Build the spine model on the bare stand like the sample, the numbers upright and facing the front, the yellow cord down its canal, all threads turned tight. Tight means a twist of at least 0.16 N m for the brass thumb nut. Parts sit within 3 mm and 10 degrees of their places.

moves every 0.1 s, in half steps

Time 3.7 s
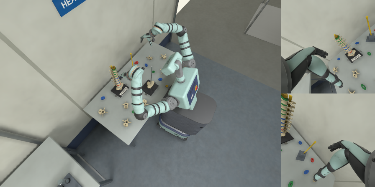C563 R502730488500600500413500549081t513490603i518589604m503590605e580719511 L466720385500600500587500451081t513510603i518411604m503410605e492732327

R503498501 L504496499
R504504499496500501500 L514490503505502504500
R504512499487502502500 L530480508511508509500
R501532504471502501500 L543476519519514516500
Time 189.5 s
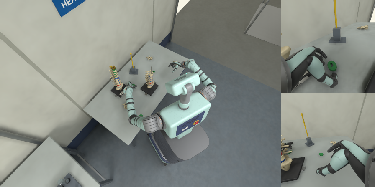C563 R564796468434570472458497591041t513503605i513575605m506537562e650795410 L466837445546582534559500419035t513494594i513428594m505463562e474806339

L508524512t500496497i500505498
L506514505t500494498i500505499
L503504501
Li500505500
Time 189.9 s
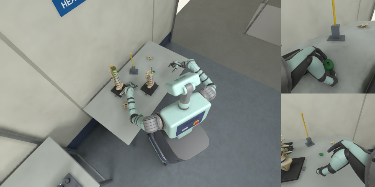C563 R564796468434570472458497591041t513503605i513575605m506537562e650795410 L467840447546582534559501419028t514489591i513433591m505463562e475806340

Lt500495500i500505500
Lt500495500
Li501505500
Lt499501500i500501500
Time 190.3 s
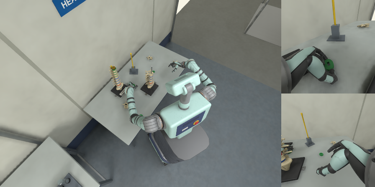C563 R564796468434570472458497591041t513503605i513575605m506537562e650795410 L467841448546582534559501419022t514485591i514437591m505463562e475806341

Lt499499499i500503499m500500499
Lt499495499i501506498m500500497
Lt499492498i501509497
Li501508498m500500497
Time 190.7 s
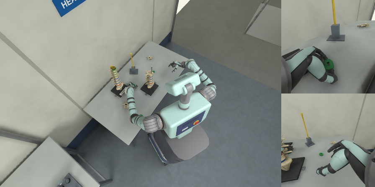C563 R564796468434570472458497591041t513503605i513575605m506537562e650795410 L467841448546582534559501419021t514485590i514439591m505463561e475806341

L499500498t499491499i501509498m500500497
hold
L499498498t500491498m500500497
L499488498
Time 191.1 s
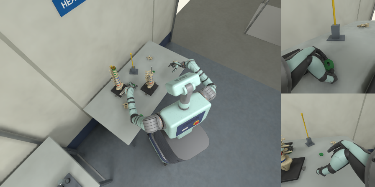C563 R564796468434570472458497591041t513503605i513575605m506537562e650795410 L467841447546582534559500420021t514484591i514439591m505463557e475805341

L501470497501502502500
L505442494504506502500t500494499i501507498m500500498
L512418492508512504500t500497499i501505498m500500498
L518400490512518506500
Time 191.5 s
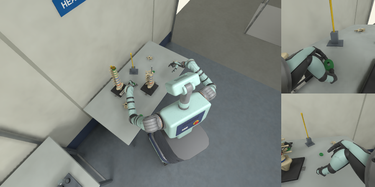C563 R564796468434570472458497591041t513503605i513575605m506537562e650795410 L468830447546582534556504417021t514484591i514439592m505463554e473805339

L522386490516522509500t500495499i501506498m500499498
L525380490516526509500i501507498e473482504
L528380488515528507500t500493498i501508497
L530380487515530504500t500492498i501509497
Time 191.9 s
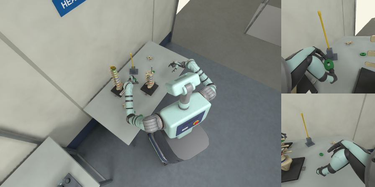C563 R564796468434570472458497591041t513503605i513575605m506537562e650795410 L474805445546581535539517410021t514484591i514439591m505462553e467801340

L533380487515532504500t500491498i501510497
L535382488514532503500
R501496497 L537382487513534501500
L540382487510536500500e472444541
